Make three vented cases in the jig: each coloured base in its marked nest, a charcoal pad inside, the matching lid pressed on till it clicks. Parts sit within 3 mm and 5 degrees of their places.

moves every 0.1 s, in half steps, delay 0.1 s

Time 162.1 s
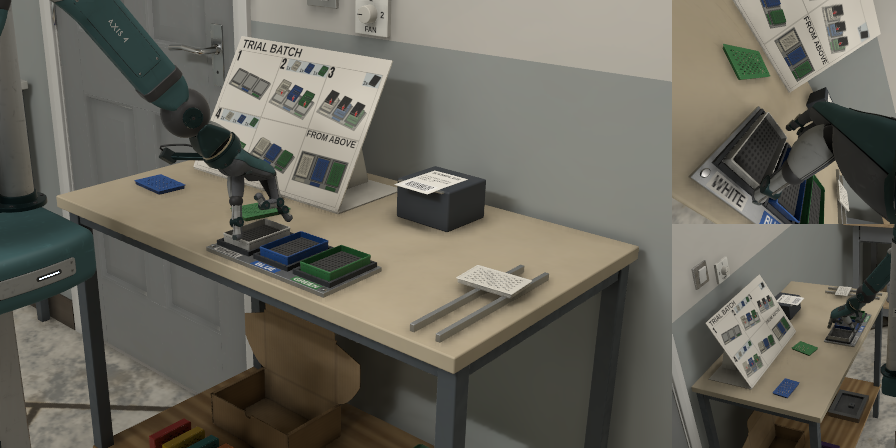C521 R470635607521596482568499573069t515489623i515603625m506544573e389518566

Rm500500501
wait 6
R500498500
hold
hold
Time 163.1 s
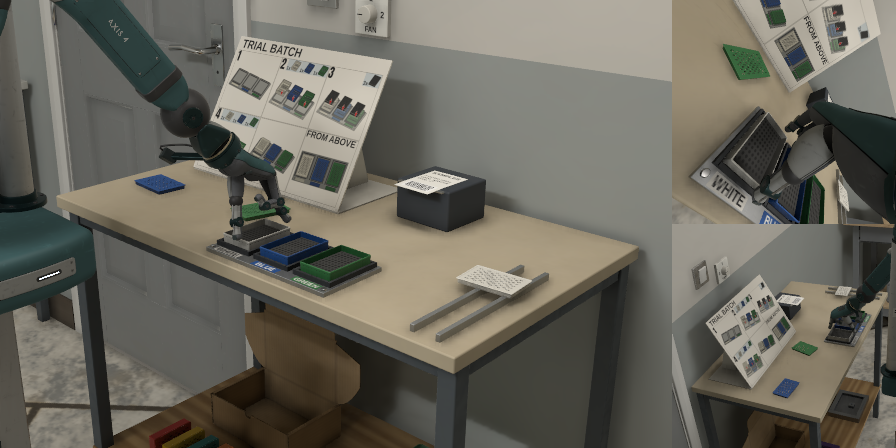C521 R470634607521596482568499573068t515489623i515600626m506543574e389518566

hold
hold
R501476498
R505456497503504500500
R516462490508512499500
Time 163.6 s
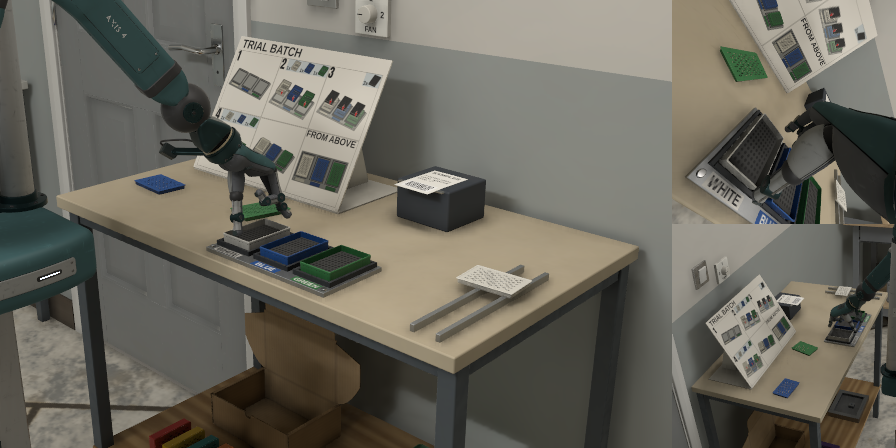C521 R470631607521596482569499573068t515489623i515600626m506543574e387518565

R531480484514520498500
R541492481518526496500
R543498475521528496500i500505499
R545500472521528493500
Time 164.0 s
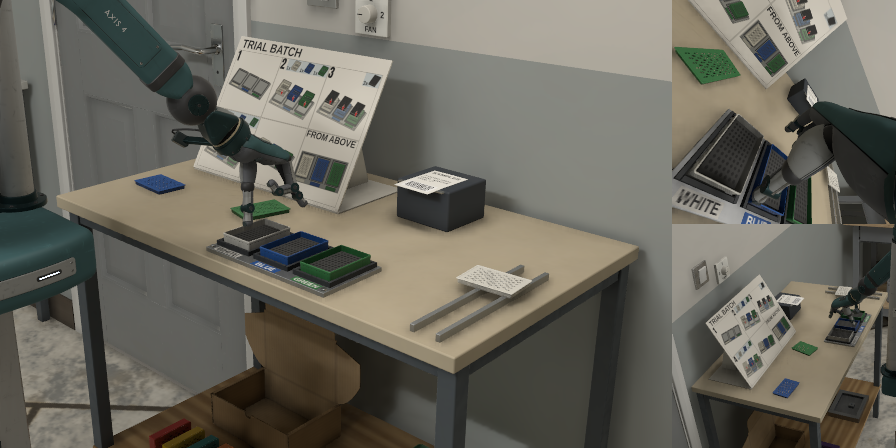C521 R477627604520597490579490560068t515489623i515600626m506543574e387517563

R548502472521526493500
R552500470522528495500
R557500466521528496500t500499500i500501500
R564500464520528498500
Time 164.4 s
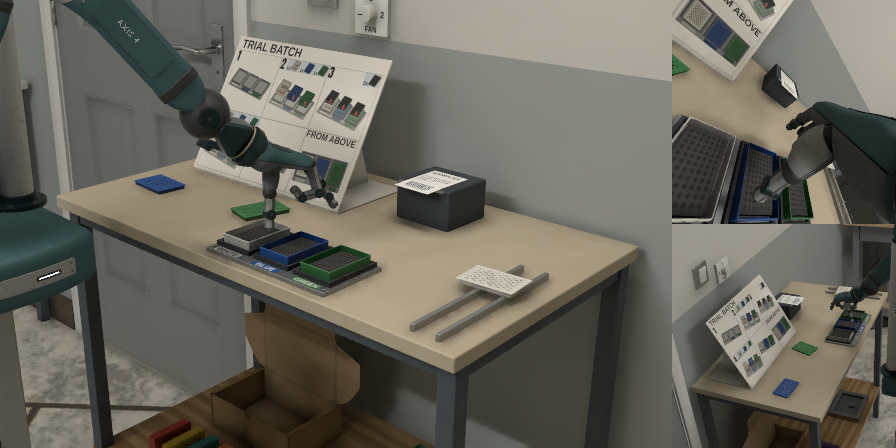C521 R488627599523597502589479540070t515489623i515604624m506543574e392519563

R567500464520528501500
R568500462519528505500
R569500461519528508500
R568500462518528509500
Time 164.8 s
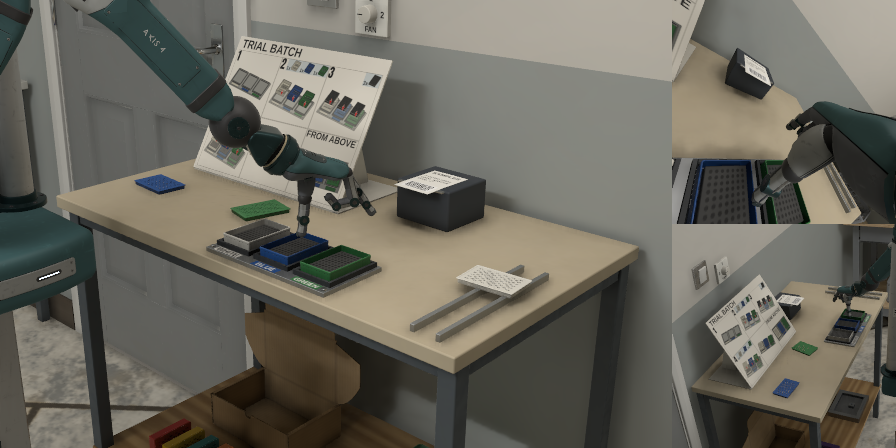C521 R502627592521597511596477516071t515488623i515604624m506543574e400523562

R565500462518528512500
R563498463518528512500
R560498466518528509500i500501500
R560500466518528509500
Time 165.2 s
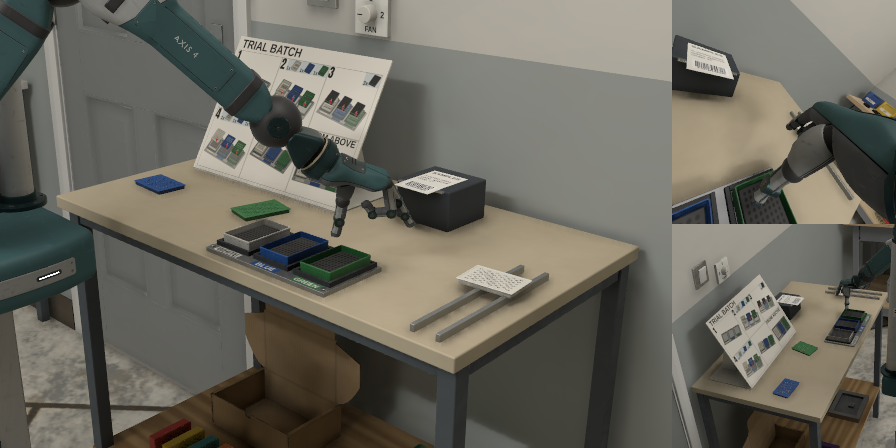C521 R518627584515596523599487490071t515488623i515605624m506543574e411529560

R559500465519528508500
R559500465519528505500
R559500465520528503500
R560500466522528502500
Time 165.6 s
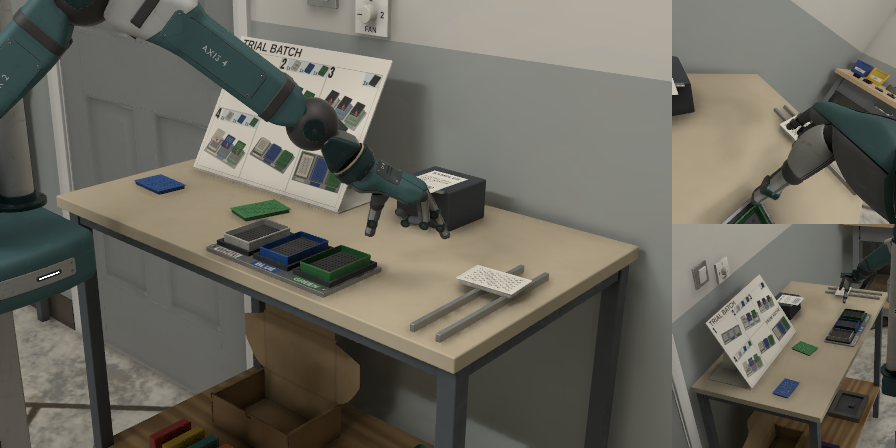C521 R531627578516593534595495468071t515488623i515605624m506543574e419535558

R561502464521528499500
R565502460521528496500
R569500461520526491500
R571502459520526488500
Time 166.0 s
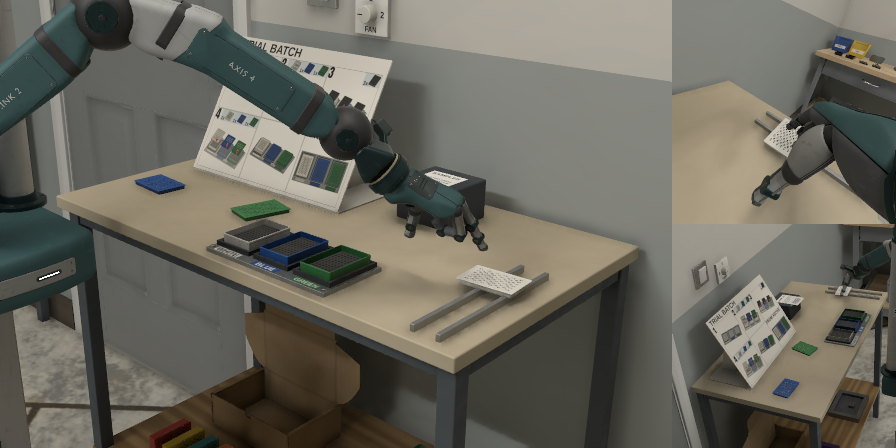C521 R544627571524587543587500451071t515488623i515605624m506543574e425541556

R569502461518524486500
R557500466516518487500
R540500475510512490500
R518500486505506494500
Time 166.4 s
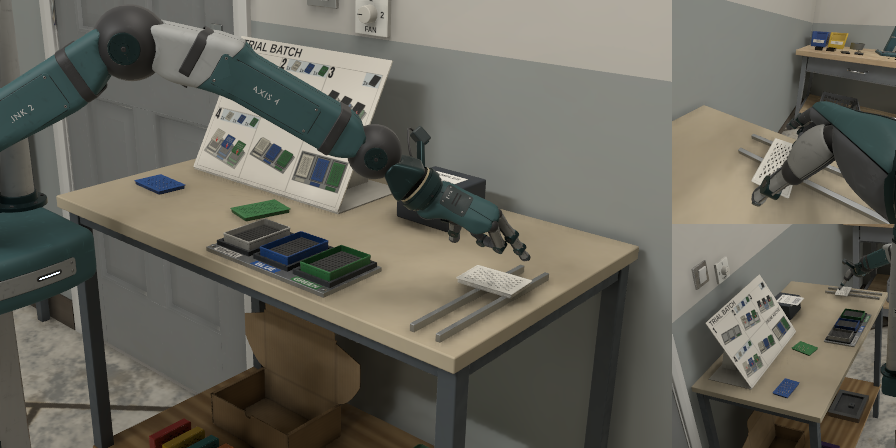C521 R558627565538579549578501438071t515488623i515605624m506543574e432551553

R507500495
hold
hold
R500500497
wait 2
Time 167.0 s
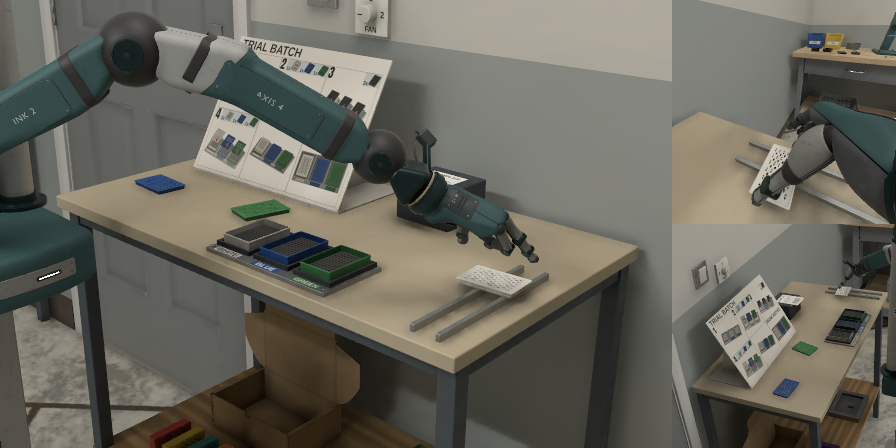C521 R559627563540577549577500437071t515488623i515605624m506543574e434553552

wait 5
R500518500
R498538499
R498546499
R498542499
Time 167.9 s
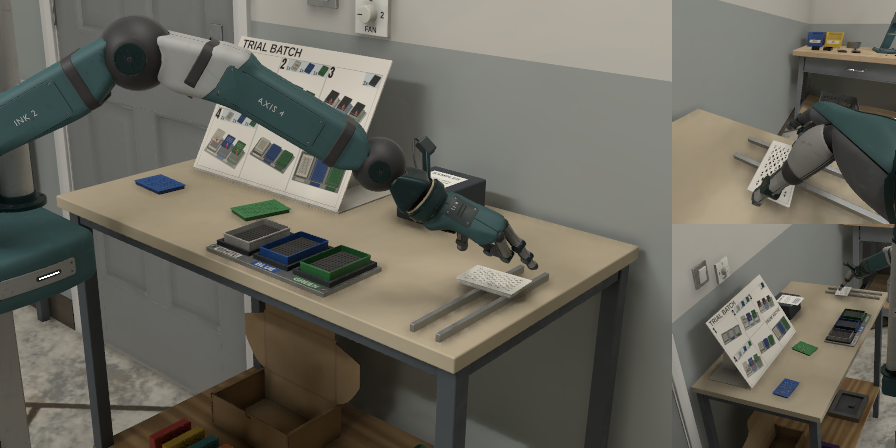C521 R559633563540577549577500437071t515488623i515605624m506543574e435556552

R500534500501500498500
R500528500
R500516500
hold
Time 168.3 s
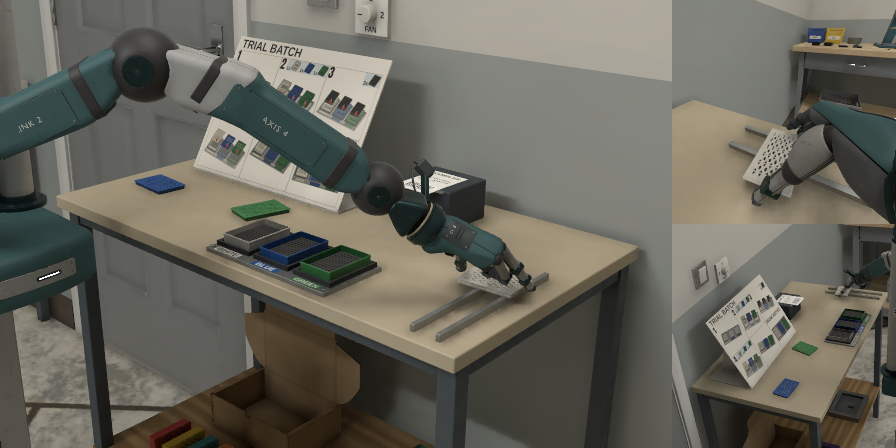C521 R559640563541577549577500437071t515488623i515605624m506543574e437559553

hold
R498500499t500509501i500491501
hold
Ri500492501
Rt500504502i500495502m500500499
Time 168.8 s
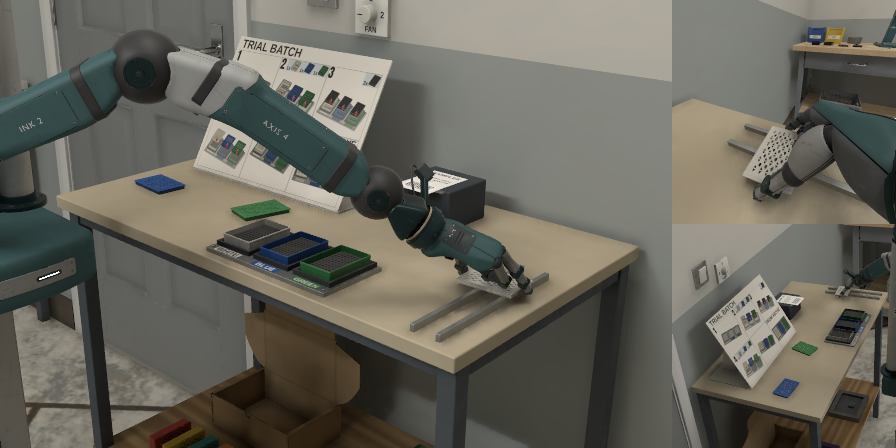C521 R559640563541577549577499437065t515493624i515600624m506543574e437558552

Rm500500498
R500498500m500500497
R500496500i500496501m500500497
hold
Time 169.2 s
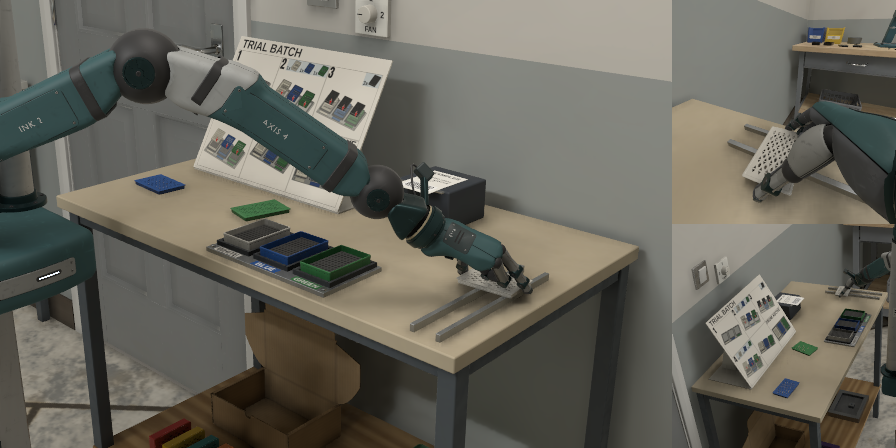C521 R559640563541577549577499437065t515492624i515600625m506543573e437558552

R500496500
hold
R500496500
R500496500
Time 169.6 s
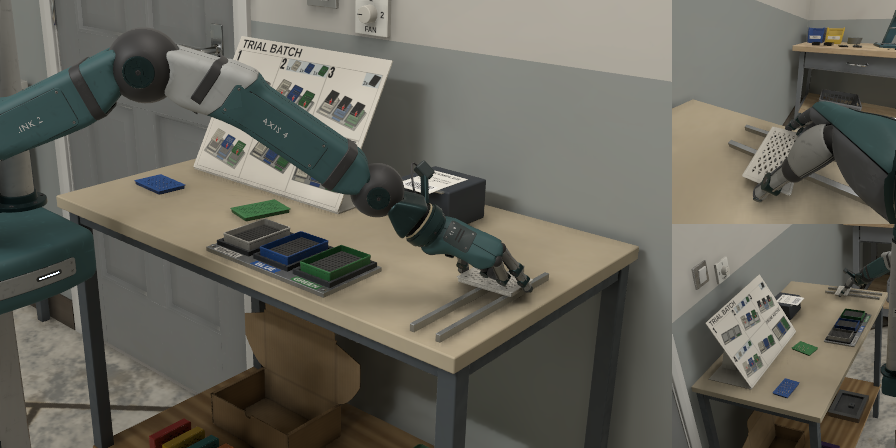C521 R559639563541577549577500437065t515492624i515600625m506543571e437558553

R500496500
R500494500
R500494500
R498496499
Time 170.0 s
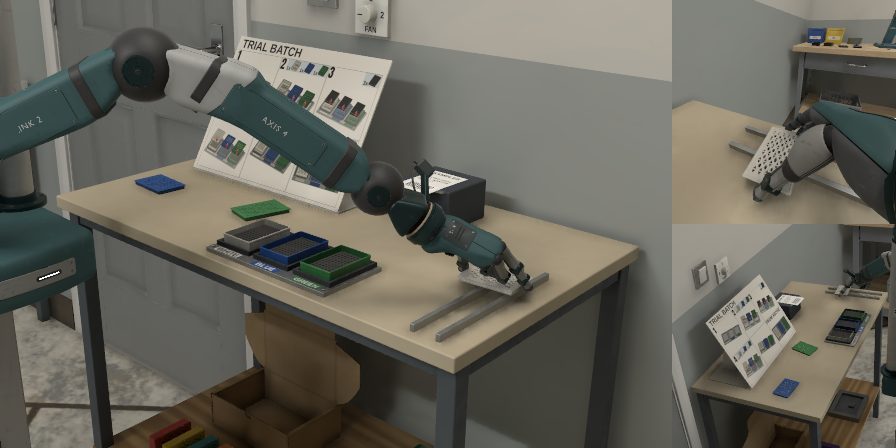C521 R559638563541577549577499437065t515492624i515600625m506543571e436558553

hold
hold
hold
R500472500
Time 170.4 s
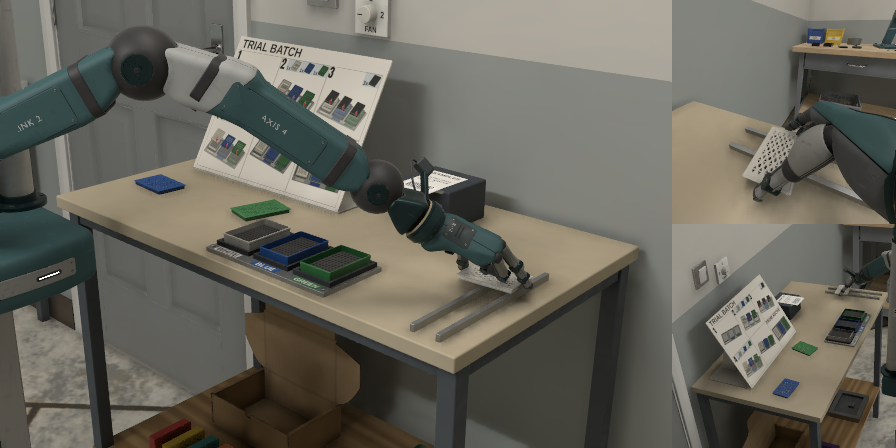C521 R559638563541577549577499437065t515492624i515600625m506543571e436557552

R494446501
R466442498496498505500
R435450495492494507500
R413464495491492508500
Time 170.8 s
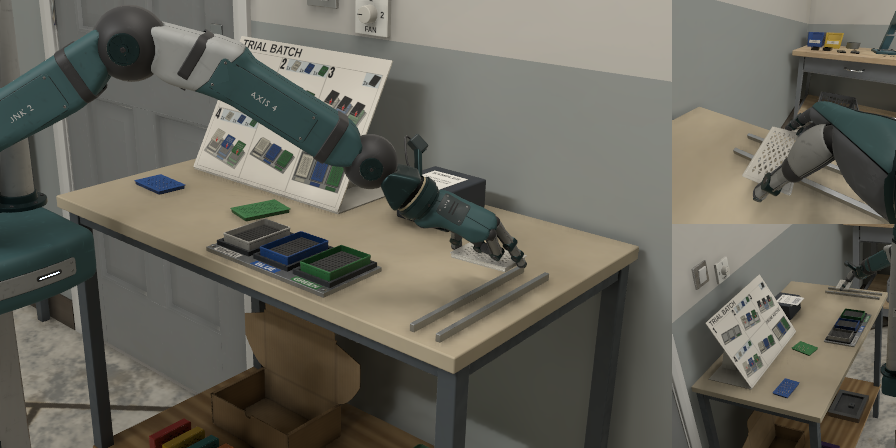C521 R554628563539578548578500438065t515492624i515600625m506543571e432551552

R401476496489490511500
R398484496489490511500
R396488497487490510500
R394490495487488510500
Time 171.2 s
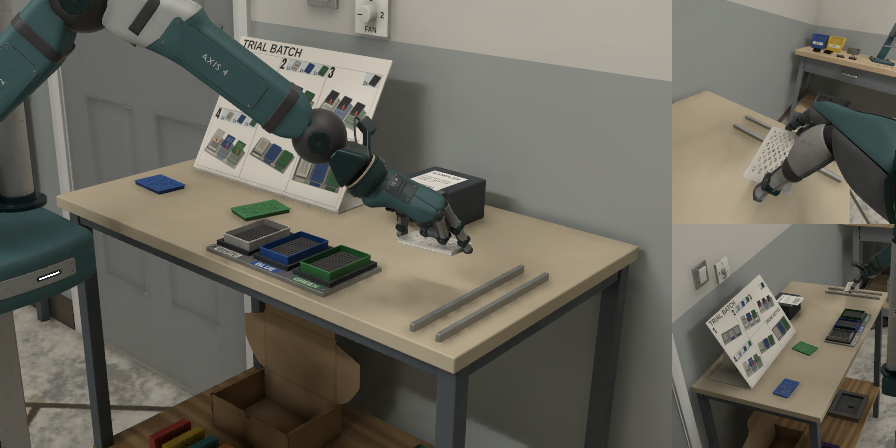C521 R530623561530585543583499444065t515492624i515600625m506543571e415532552

R396490497487488510500
R397486498487486510500
R398480496487486510500
R401476496487486510500
